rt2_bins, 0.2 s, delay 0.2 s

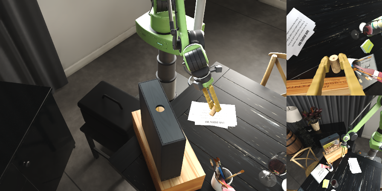R 444 631 289, -12 43 -89, 18 89 41, 21. Camera 1131 909 1186, -45 -47 -76, -69 72 -4

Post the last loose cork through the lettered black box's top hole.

0 140 123 158 135 148 108 220
